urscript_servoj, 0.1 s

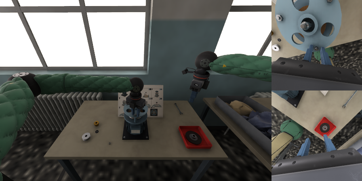R joints 116 65 -106 122 -78 90 6, 634 -329 372, 0 0 -100, 77 -64 0, 46. L joints 93 31 -96 116 90 -85 -126, 648 -1 239, 0 0 -100, -50 -87 0, 26. Torso joints 682. Base. Head 0 30. Camera 154 -3 706, 86 0 -51, 0 -100 0
servoj([2.0188, 1.1336, -1.8572, 2.1309, -1.3567, 1.5730, 0.0979]) # right
rq_move(148) # right
servoj([1.6255, 0.5473, -1.6702, 2.0217, 1.5717, -1.4852, -2.1931]) # left
rq_move(195) # left
set_torso([0.682])
set_base([0.000, 0.000, 0.0000])
set_head([0.0007, 0.5251])

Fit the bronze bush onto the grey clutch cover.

servoj([2.0206, 1.1328, -1.8560, 2.1296, -1.3542, 1.5753, 0.0975]) # right
servoj([1.6518, 0.5568, -1.6581, 2.0225, 1.6036, -1.5004, -2.0972]) # left
set_torso([0.681])
set_base([0.000, 0.000, -0.0003])
set_head([-0.0016, 0.5262])
